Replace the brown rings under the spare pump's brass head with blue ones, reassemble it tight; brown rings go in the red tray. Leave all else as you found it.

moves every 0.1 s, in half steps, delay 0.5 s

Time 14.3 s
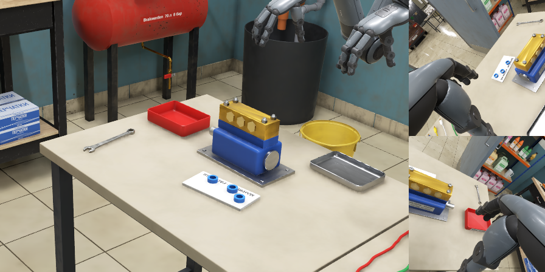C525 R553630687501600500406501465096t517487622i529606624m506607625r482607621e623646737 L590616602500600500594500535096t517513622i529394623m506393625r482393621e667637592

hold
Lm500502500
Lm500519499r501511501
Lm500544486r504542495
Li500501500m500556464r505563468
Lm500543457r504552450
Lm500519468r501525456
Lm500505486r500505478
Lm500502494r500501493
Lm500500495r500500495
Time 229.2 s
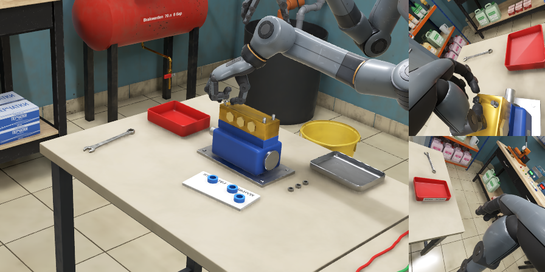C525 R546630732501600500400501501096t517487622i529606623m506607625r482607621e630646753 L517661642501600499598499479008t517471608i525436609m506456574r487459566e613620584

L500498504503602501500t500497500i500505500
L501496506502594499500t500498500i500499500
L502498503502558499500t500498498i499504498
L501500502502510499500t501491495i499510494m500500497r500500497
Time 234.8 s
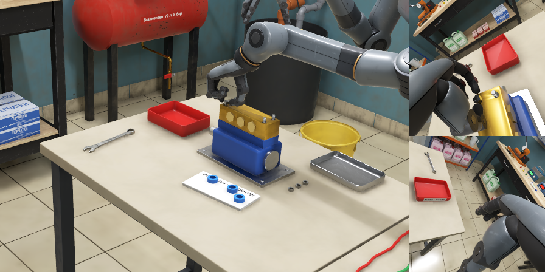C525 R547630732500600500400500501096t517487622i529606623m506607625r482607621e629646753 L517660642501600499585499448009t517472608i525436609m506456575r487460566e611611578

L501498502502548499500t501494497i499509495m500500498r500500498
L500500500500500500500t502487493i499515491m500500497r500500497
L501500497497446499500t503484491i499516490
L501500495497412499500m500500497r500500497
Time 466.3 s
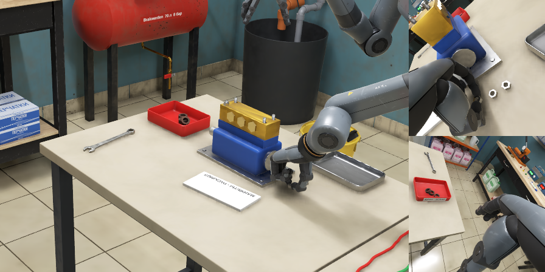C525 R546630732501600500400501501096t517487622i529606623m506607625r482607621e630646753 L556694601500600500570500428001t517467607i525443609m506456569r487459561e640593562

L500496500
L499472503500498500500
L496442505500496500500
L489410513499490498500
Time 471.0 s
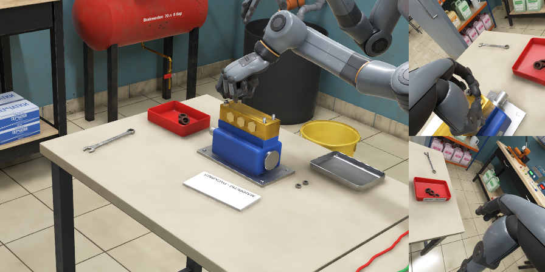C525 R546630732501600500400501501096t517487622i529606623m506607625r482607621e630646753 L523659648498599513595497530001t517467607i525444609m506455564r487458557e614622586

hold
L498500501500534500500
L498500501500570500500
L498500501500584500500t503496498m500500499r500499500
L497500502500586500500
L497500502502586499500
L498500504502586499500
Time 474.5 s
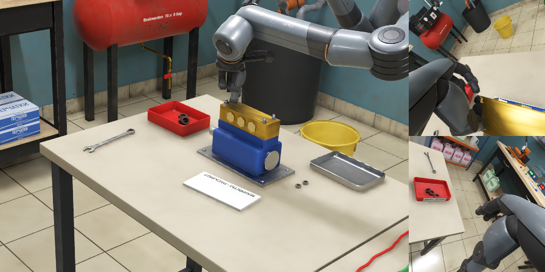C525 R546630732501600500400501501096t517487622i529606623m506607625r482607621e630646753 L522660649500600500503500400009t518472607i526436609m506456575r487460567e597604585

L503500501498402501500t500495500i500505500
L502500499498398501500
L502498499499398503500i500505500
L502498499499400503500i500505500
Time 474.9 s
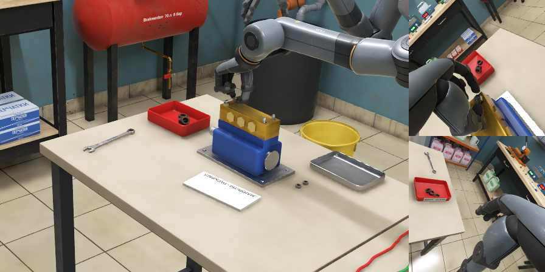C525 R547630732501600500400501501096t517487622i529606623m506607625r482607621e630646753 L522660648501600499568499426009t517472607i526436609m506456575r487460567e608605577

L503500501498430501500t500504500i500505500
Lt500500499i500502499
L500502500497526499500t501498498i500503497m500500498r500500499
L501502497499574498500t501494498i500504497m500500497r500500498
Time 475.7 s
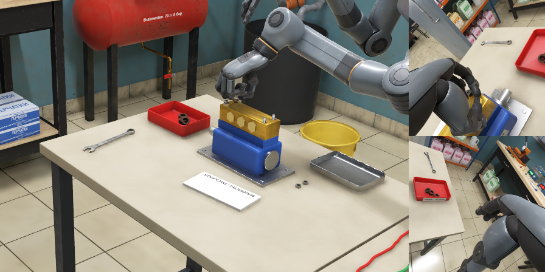C525 R546630732501600500400501501096t517487622i529606623m506607625r482607621e630646753 L523660648500600500595500530003t517469607i525443610m506456575r487460567e611624590

L497502499502596499500i499509496m500500498
L497502499500596500500
L497502499503598501500t501496499i500504498m500500499
L497502499503600501500t501500500i500500499m500500501r500501501
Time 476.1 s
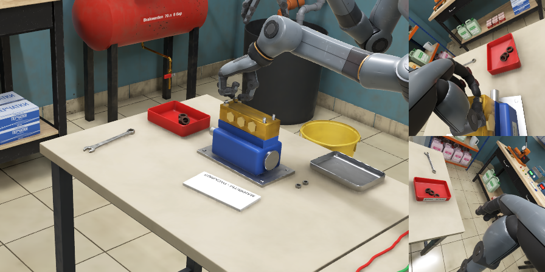C525 R547630732500600500400500501096t517487622i529606623m506607625r482607621e630646753 L523660648500600499591499459002t518468607i525442609m506456571r487460563e613614580

L497500499503576501500t500501500i500498500
L498500501502536499500t500503500i500498500
L499500498499486498500t499503500i500497500
L501500497499436498500t500504500i500496500
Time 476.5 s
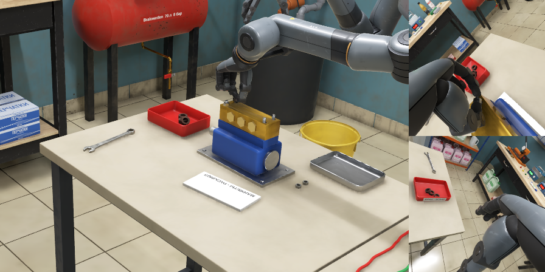C525 R547630732500600500400500501096t517487622i529606623m506607625r482607621e630646753 L523660648500600498542498409001t517468607i525443609m506456569r487459562e606603577

L502500496500408500500t500502500
L503500498501402502500i500497500m500500502r500500501e560524468
L502498499501404502500m500500503r500500502
L500498500500404500500m500500503r500500503e543552505
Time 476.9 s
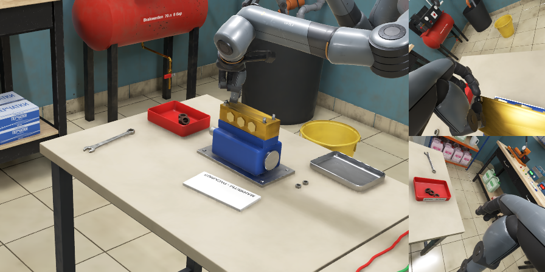C525 R546630732501600500400501501096t517487622i529606623m506607625r482607621e630646753 L522660649500600500501500400004t517469607i525441609m506456570r487460563e597602584

L500498500498402501500t500496501i499505500m500500503r500500503
L502500499498398501500
L502500499499398503500i499505500
L502500499498398501500t500497500i499506500
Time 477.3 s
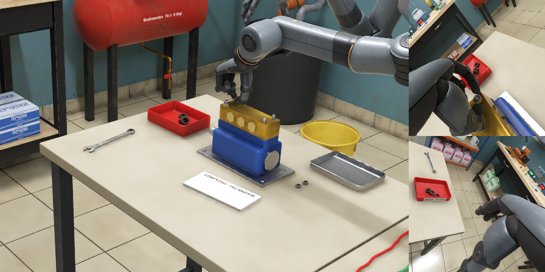C525 R547630732501600500400501501096t517487622i529606623m506607625r482607621e630646753 L523660648501600499562499421008t517472607i525437609m506456571r487460563e607604577

L503500501498416501500i499506500
L503500501498456501500t500502499i500501499
L503502501497504499500t502495497i500506495m500500499r500500499
L500502500497556499500t503488494i499512491m500500497r500500497e509468457
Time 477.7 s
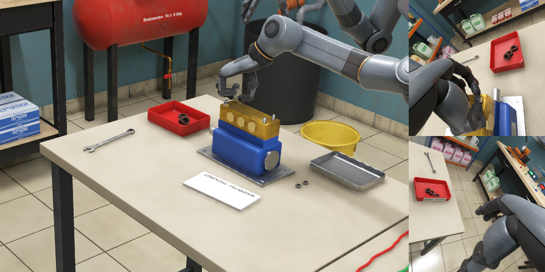C525 R546630732501600500400501501096t517487622i529606623m506607625r482607621e630645753 L523660647501600500599499483003t517468608i525441609m506456575r487460566e614616581

L499500498500590500500t503484492i499516489
L499500498500602500500t503483492i499517488m500500497r500500497
L498502501500602500500t502484492m500500497r500500497
L498502501502602499500m500500497r500500497
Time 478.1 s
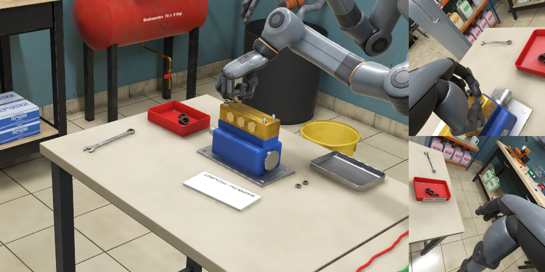C525 R546630732501600500400501501096t517487622i529606623m506607625r482607621e630645753 L523660648500600501596500529002t517468607i525443610m506456575r487460567e612625591

L498502501502600499500m500500497r500500497
L497502499500600500500m500500497r500500497
L497502499501598502500t501490495i499511493m500500499r500500499
L497502499503598501500t500498499i500502499m500500501r500500501
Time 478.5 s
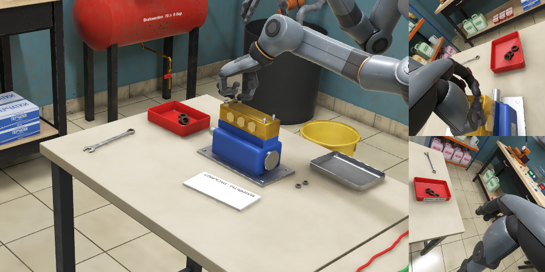C525 R547630732500600500400501501096t517487622i529606623m506607625r482607621e630646753 L523660648500600499594499466000t518467607i525443609m506456571r487460563e614616581

L498500501502586499500t500501500i500499500m500500502r500500502
L498500501502550499500t500502500i500498500
L498500501502518499500t500503500i500498500
L500500500500504500500t500504500i500497500
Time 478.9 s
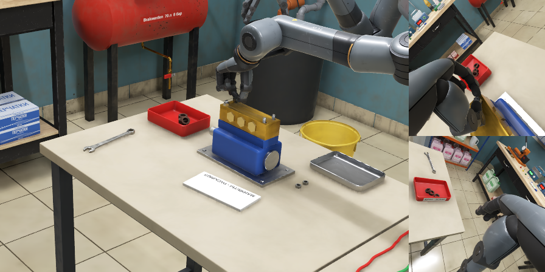C525 R547630732500600500400500501096t517487622i529606623m506607625r482607621e630646753 L523660648500600499546499411000t517467607i525443609m506456568r487460559e607603577

Li500496500
Li501495500m500500502r500500502
Lt500501501m500500504r500500504
L500500500500484500500t500500501m500500504r500500504
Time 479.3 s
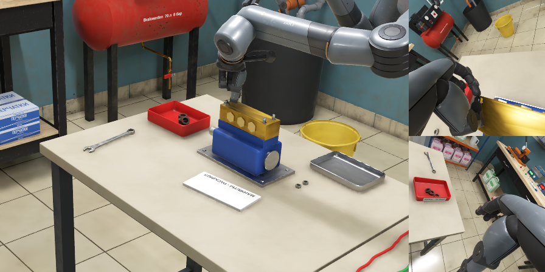C525 R546630732501600500400501501096t517487622i529606623m506607625r482607621e630646753 L522660649500600500499500400002t517468607i525442609m506456569r487460561e597602584

L499500498500446500500m500500503r500500503
L502502496498414501500m500500502r500500502
L503500498500402500500e558516465
L503498501501402502500e556542485
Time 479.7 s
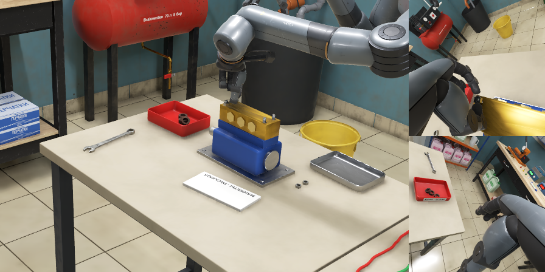C525 R546630732501600500400501501096t517487622i529606623m506607625r482607621e630646753 L522660649500600500499500400008t517471606i525437609m506456570r487460562e597602585

L502500499501402502500
L500500500500400500500t500497500i500504500
L500498500498398501500t500496500i499505500
L502498499498398501500t500496500i500505500
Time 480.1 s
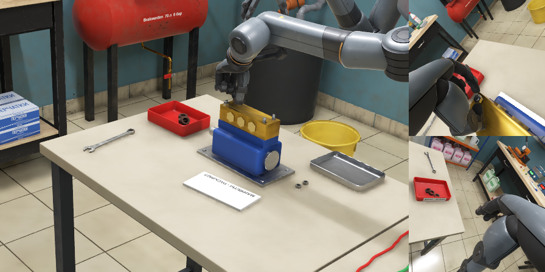C525 R546630732501600500400501501096t517487622i529606623m506607625r482607621e630646753 L522660648500600498542499409009t517471607i526436609m506456574r487460566e603602579

L504500500498398501500i499506499
L503500501498410501500t500503500i499506499
L503500501498446501500t500502500i500501500
L500502500498494501500t501497498i500504497m500500499r500500499
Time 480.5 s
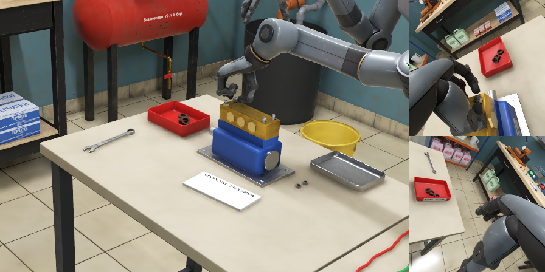C525 R546630732501600500400501501096t517487622i529606623m506607625r482607621e630646753 L523660648501600500592499461006t517470607i525438609m506456575r487460566e613612578

L499502498497548499500i500504497m500500497r500500498
L499500498499586498500t501494498i500506497r500500497
L499500498500600500500m500500497
L500502500501602502500t500493498i499507497m500500498r500499498
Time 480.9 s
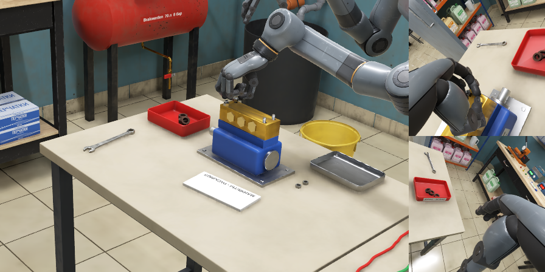C525 R546630732501600500400501501096t517487622i529606623m506607625r482607621e630646753 L523660648500600501596499527003t517469608i525443610m506456575r487460566e612624590

L498502501502600499500i499508496m500500498r500499498
L497502499502600499500t501492497i499509495m500500498
L497502499502600499500
L497502499502598499500t501493498i499507497
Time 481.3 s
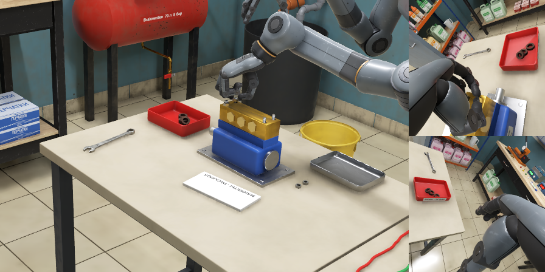C525 R547630732500600500400500501096t517487622i529606623m506607625r482607621e630646753 L523660648501600499599499487002t518468607i525443609m506456572r487460564e613621585

L497502499502600499500t500498499i500502499m500500501
L498502501503592501500t500501500i500499500
L498500501503556501500t500502500i500498500
L497500499500512500500t499503500i500498500
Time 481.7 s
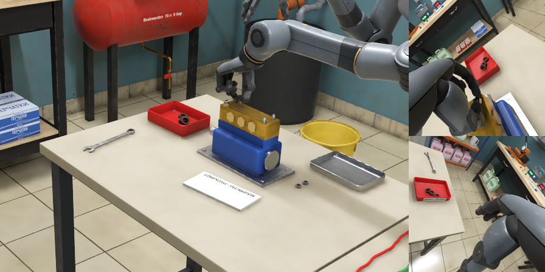C525 R547630732500600500400500501096t517487622i529606623m506607625r482607621e630646753 L523660648500600499564499423002t517468607i525443609m506456569r487459562e610607577

L499502498499460498500t500503500i500497500
L501502497499418498500t500504500i500496500
L503500498500404500500t500501500r500500501e558510460
L503498498501404502500i500496500m500500502r500501503e559538481
